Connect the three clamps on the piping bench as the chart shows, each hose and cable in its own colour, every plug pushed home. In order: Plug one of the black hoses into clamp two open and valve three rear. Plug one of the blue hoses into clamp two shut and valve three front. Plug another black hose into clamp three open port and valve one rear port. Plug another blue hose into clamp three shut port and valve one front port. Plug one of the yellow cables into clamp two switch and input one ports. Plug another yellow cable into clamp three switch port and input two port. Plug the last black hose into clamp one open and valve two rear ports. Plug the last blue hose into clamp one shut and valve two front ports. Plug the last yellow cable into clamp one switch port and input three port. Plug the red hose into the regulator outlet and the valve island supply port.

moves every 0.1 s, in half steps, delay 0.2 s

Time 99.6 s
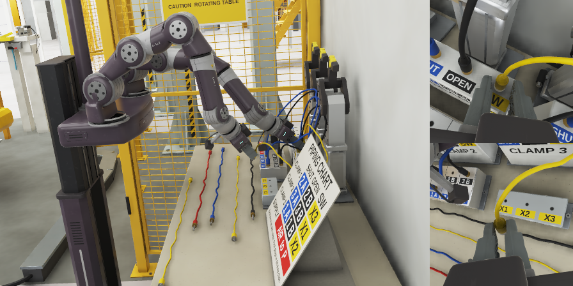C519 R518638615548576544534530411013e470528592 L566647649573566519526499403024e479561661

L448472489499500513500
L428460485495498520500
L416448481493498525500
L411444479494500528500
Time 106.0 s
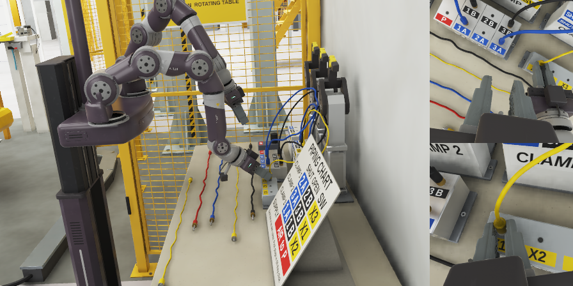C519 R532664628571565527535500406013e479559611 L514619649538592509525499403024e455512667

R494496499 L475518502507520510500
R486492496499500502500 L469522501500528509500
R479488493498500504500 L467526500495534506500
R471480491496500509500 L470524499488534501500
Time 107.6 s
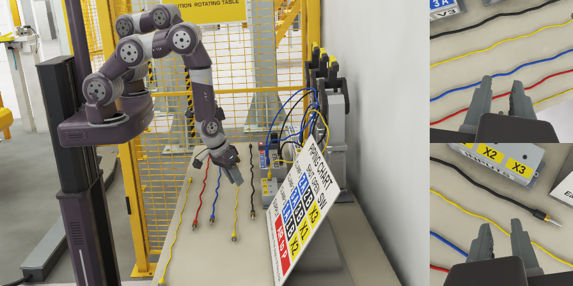C519 R502657598533593516558493419024e472535592 L490639647519594473445487418024e450522678

R448504421483478519500 L469526510529526500500
R453504426480482515500 L472522509530524496500
R456504432478484514500 L475520511529524494500
R461504436476486513500 L477520512528522497500
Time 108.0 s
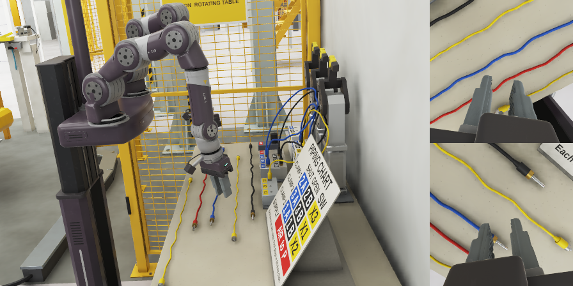C519 R492658582519598511571494429024e469534580 L483645649512598487431499427024e458522668

R462502439475486515500 L475518511526520501500
R457504434474486514500 L473520512527522504500
R454504422472482514500 L470522513531526510500
R450506416472480514500 L463522514535528516500
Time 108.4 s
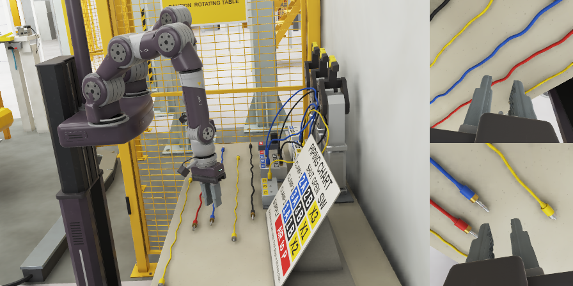C519 R483660566507600495580491441024e465534576 L477650651513599509419516444024e460524655

R449508413471478511500e450528488 L461524513537526521500
R450508411472476509500e442532491 L464524512538526522500e497528472
R452506412472476509500 L463522514543526522500e485558451
R451504414471476511500 L468518512538522517500
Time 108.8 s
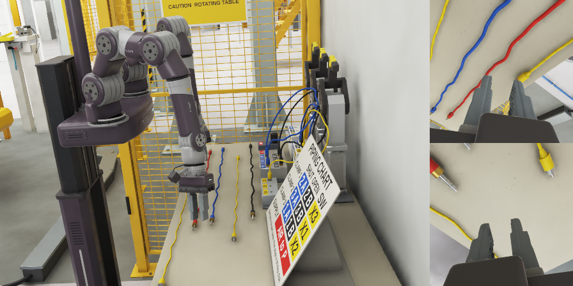C519 R472662547501597475589488456024e455539573 L470656653505594533407517466024e458532646

R452504412468478512500 L484508506520510509500
R460504429471482511500 L496502505
R480498467
hold
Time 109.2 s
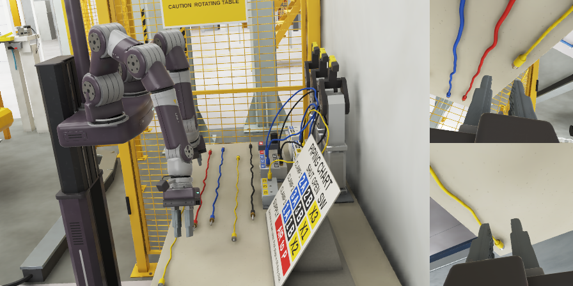C519 R462664527499590456596489475024e445546569 L465659655501585552403512481024e455543638

R499496502497500501500
hold
hold
hold
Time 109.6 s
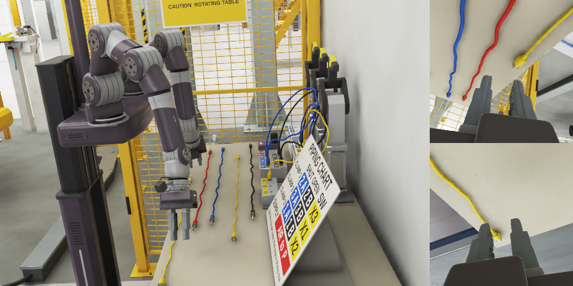C519 R461664525499588452597489477024e443548569 L465659655501585552403512481024e455543638

L503500499497502497500
L512504492494504493500
L521508483492506490500
L530510474487506485500
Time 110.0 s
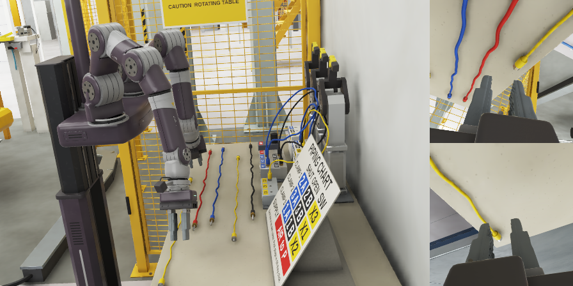C519 R460664525498588452597489477024e443548569 L466659654503586551403514482024e455542638

L534512463480508482500
L533514451475510482500
L530514439470510484500
L523514429465510486500
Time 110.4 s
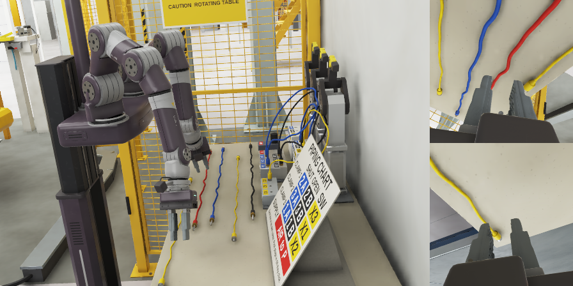C519 R461664525498588452597489477024e443548569 L472662649513590542404521484024e454543637

L511514419461512493500
L493512413460512501500
L475508414460512510500
L453506424465512519500
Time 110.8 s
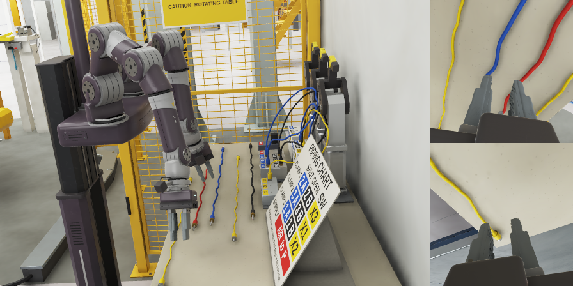C519 R461664525498588452597489477024e443548569 L477666631524596514404525486024e453543636

L434504437471512529500
L420500459482512536500
L411496483493512539500
L412494510506510540500
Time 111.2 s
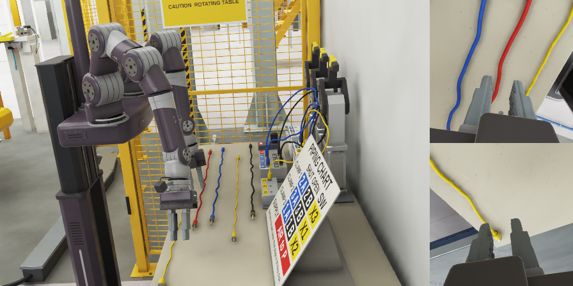C519 R460664525498588452597489477024e443548569 L465667616507599491401506491024e452543635

L418492540520510538500
L432488561532510532500
L451482579540510523500
L473478589544512514500
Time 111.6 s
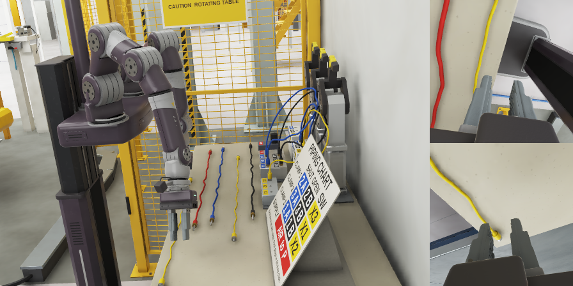C519 R461664525498588452597489477024e443548569 L447666620479598500402479498024e450542634

L493476592547512504500
L514474590547510493500
L528470579544512485500
L537470568540512479500
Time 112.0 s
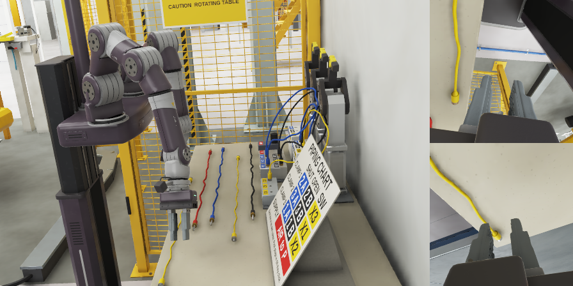C519 R460664525498588452597489477024e443548569 L443662639474590534404473497024e450542634

L542470557535512476500
L542474543528510478500
L538476533521510479500
L531482523515508482500
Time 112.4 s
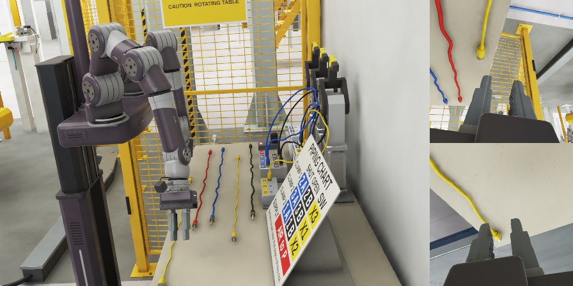C519 R460664525498588452597489477024e443548569 L452655653490580559401488499024e449542633

L520488514510506487500
L507492508
hold
L499498502501500498500
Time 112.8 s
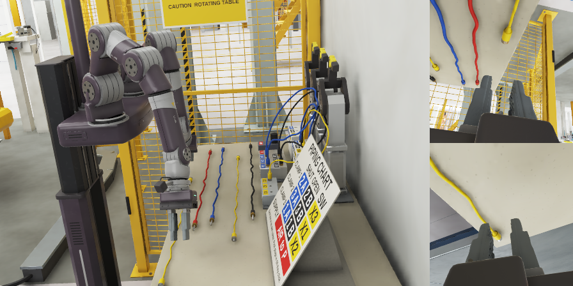C519 R461664525498588452597489477024e443548569 L458652657501575566400499503024e448542633

hold
hold
L497524501
L497548501
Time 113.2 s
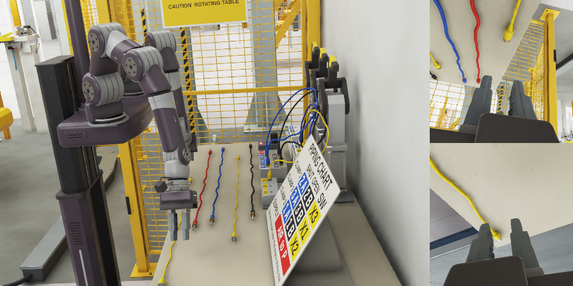C519 R460664525498588452597489477024e443548569 L458652657502574567400500503024e448542633

L499556502
L499552502
L497530503
L497508503
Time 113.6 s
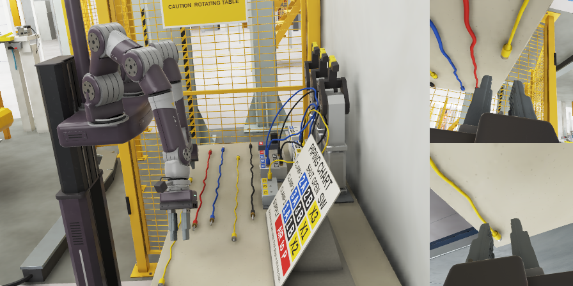C519 R461664525498588452597489477024e443548569 L458662657502574567400500503024e449551631

hold
hold
R495498496497498501500
R491500487495496502500
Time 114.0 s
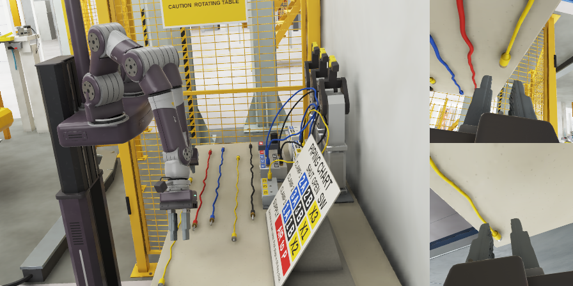C519 R460664525498588452597489477024e443548569 L458665657502574567400500503024e449555630

R483500475491494505500
R477500463488492508500
R471500452482488510500
R468500446480486511500
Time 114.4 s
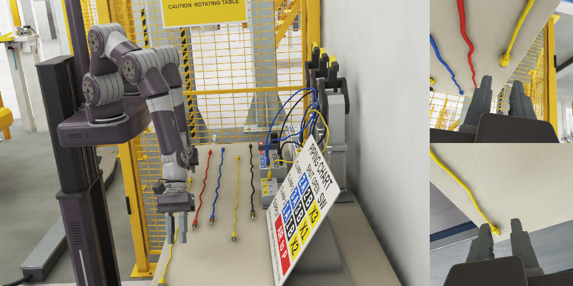C519 R458664520498585448598491481024e442550568 L458665657502574567400500503024e449554630

R469500448482488511500
R475500458484490510500
R482498472489494506500
R490498484492496503500
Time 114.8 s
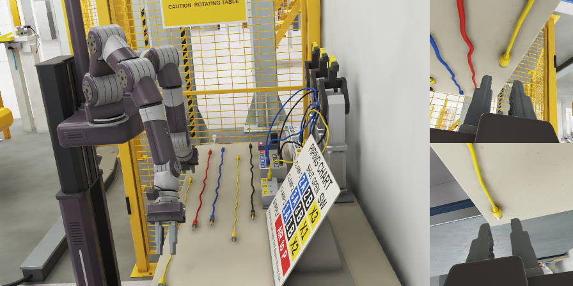C519 R452665509496577437600498491024e438555565 L458665657502574567400500503024e449554630

R494498495
hold
hold
hold
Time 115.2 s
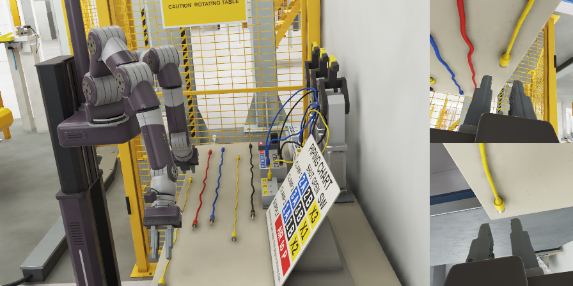C519 R450665505496574433600500494024e436557564 L458665657502574567400500503024e449554630

hold
hold
R498496504
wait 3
R499506493500498500497 L498508510500502500497
R497516483 L496518518
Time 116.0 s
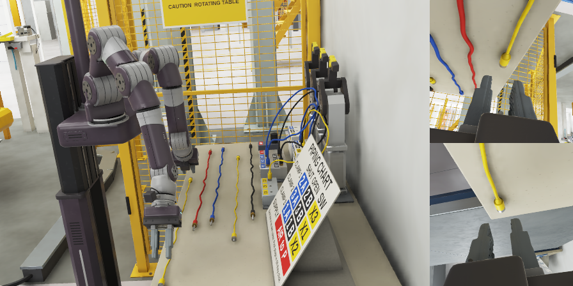C519 R450665506496574433600500494024e436557564 L458665657502574567400500503024e449554630

R494526475 L495528524497502501500
R494532469499498502500 L495536531497504501500
R497532477 L496534527
R498528486 L499530517
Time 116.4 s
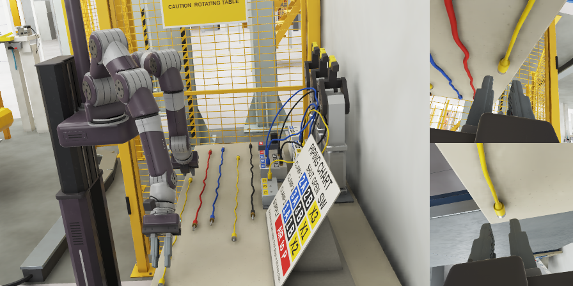C519 R449670501496574433600500495021e436561561 L458670661503575566400500505021e451558630

R499518493 L498522510
R498510499 L497514507
R497504501 L498506504
hold
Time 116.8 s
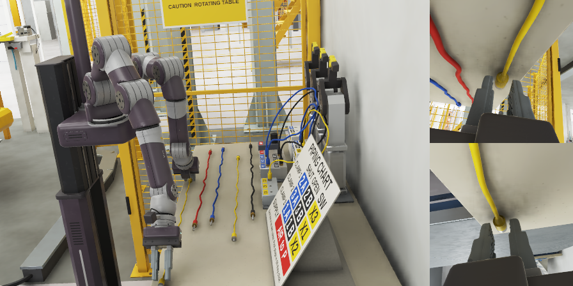C519 R449676497496574433600501496021e436568558 L458676664503575566400499506021e452564631

hold
hold
R499496502500500500478 L499498502500500500478
hold
hold
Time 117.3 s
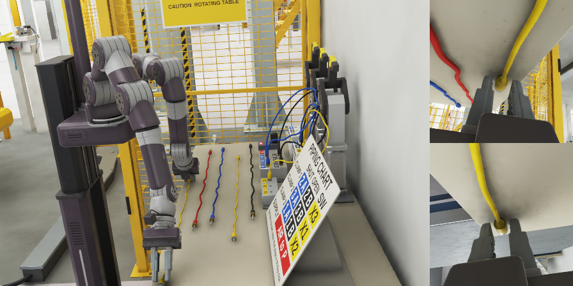C519 R449676497496574433600501496021e436569558 L458677664504575566400500506021e452565631

hold
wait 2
R497494501501500498500 L497496503
R497488501502502496500 L497490503498498499500
R498476504504504495500 L499478502495496498500
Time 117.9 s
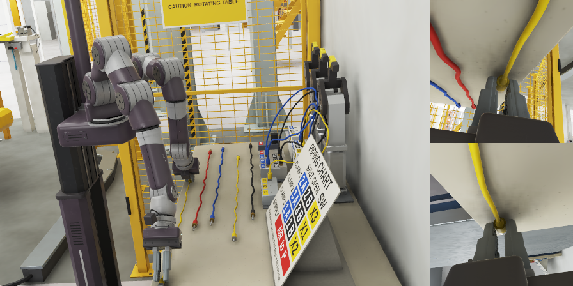C519 R449676497496574433600501496013e436569558 L458677664504575566400500506013e452565631

R502464505508508493500 L501464503490494498500
R508454512511512490500 L506454507486490498500
R516450523513514486500 L513452510482486496500
R527450537515516482500 L520454514477484496500
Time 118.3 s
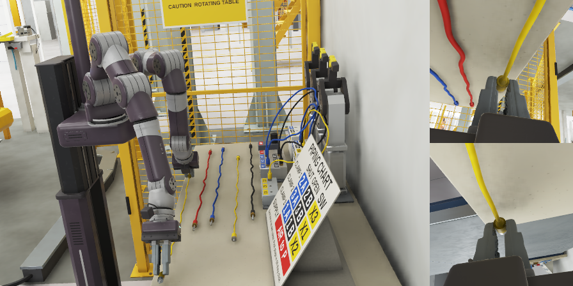C519 R450672497497577436600497492013e435564558 L458672664503577563400501503013e453558632

R537454550518520480500 L527460517475482497500
R544458558520520481500 L533462519473482496500
R547460561520520481500 L535464520474482495500
R549460562520522481500 L536464518476482491500
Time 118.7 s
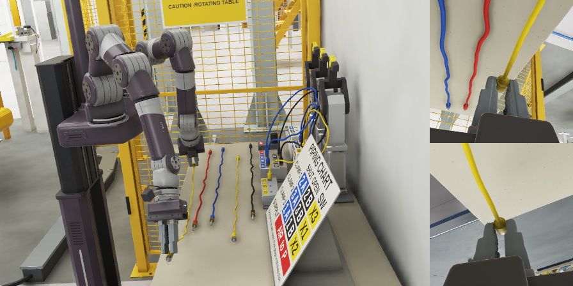C519 R457660506501584446596484477013e436551561 L464661667498589546401503489013e460543642

R549460562520524481500 L536464518475484488500
R549460562520524481500 L536464518475486487500
R549458562519522482500 L535464520476484485500
R551458563519522482500 L535464520476484485500
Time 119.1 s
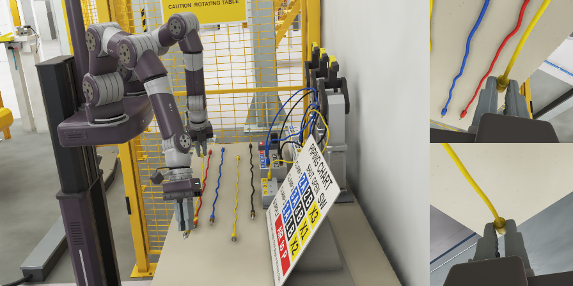C519 R468651520506591458587475458013e441539566 L473653671500596527403507476013e466530658

R550458564519522482500 L536464518477484487500
R550458564520522481500 L536464518476482489500
R550460564523520478500 L537464519474482490500
R552460565524520476500 L537464519471482491500
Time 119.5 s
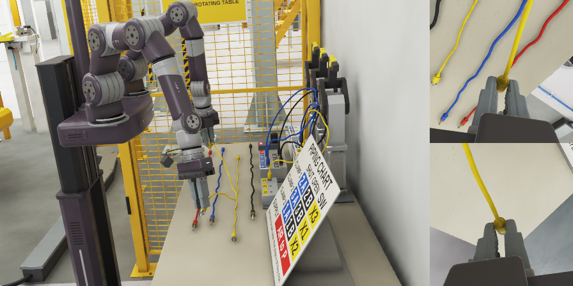C519 R479642533512594469575471441013e446527570 L481645675508599510408511462013e465521673

R552462570526520472500 L539466516471482491500e475484564
R552464574526518472500 L540468514471482491500e472492556
R552466579530516474500e512480508 L538470513473482492500e483494547
R553468581530518474500 L541472512473482492500
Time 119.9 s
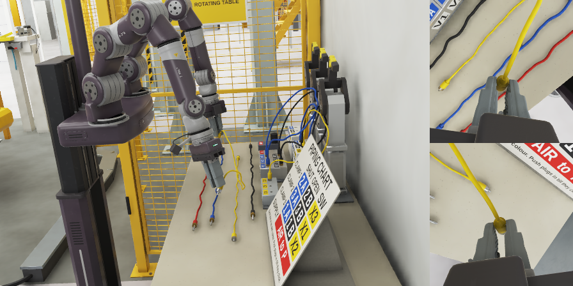C519 R491633548527595483559470425013e449517573 L491638679516598490415508448013e461515687

R551468585528520478500 L542472510474482495500
R554466584523520478500 L542472510474482495500
R556468585519522478500 L543472511473482496500
R554466584518522475500 L543472511472484498500
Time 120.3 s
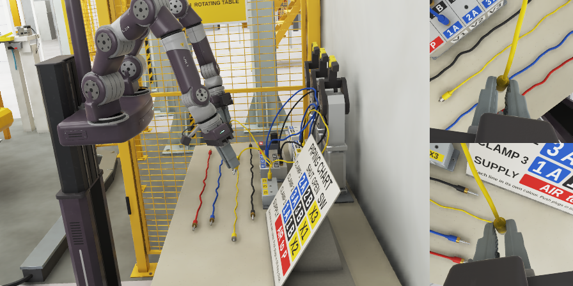C519 R502627563541591496544476414013e451512579 L499632681522594474423501437013e459514697

R554464584519522473500 L542470510469486501500
R553466581521520472500 L542470510469488501500
R554468580521520472500 L542472510469488501500
R555476571521518474500 L539478500471488500500
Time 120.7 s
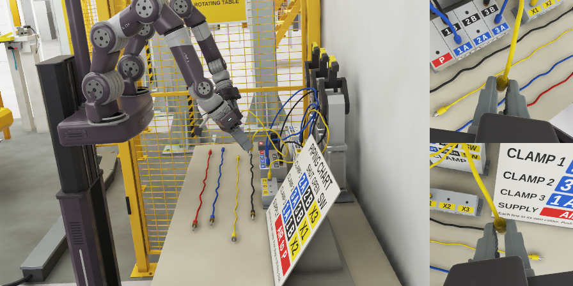C519 R516619584558581500523484404013e449511590 L510626684527585455432484429013e461515704

R556488561518514480500 L532486482477490498500
R556506541513510486500 L521498455484492497500
R558526522509506491500 L509512427490496498500
R559540511 L504520409495498498500
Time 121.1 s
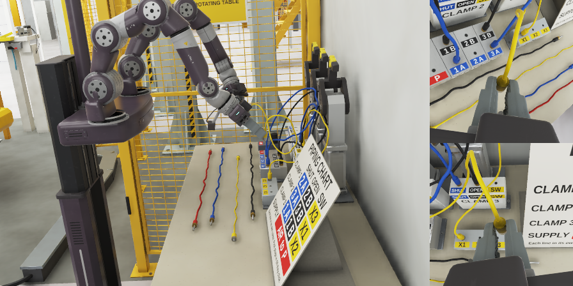C519 R526615597570572503509494401013e451514598 L518622683530576443437471428013e465519709

R557546504502502496500 L499524401
R558548502502502496500 L496526399499498497500
R558548502 L494528398
R557548504501500498500 L495528401
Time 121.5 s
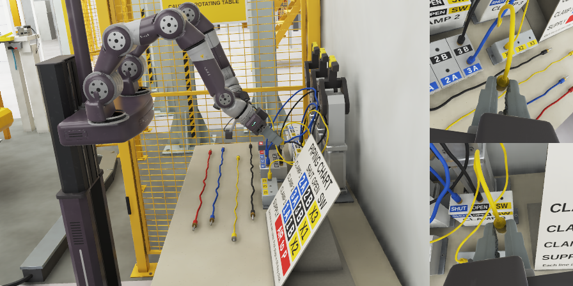C519 R540623600573569503506498400013e462524600 L520626664532573440438468428013e468523699

R557548504501502498500 L496528399498498499500
R554546503502502496500 L495528405
R548540502 L494524416
R537530501 L495516434
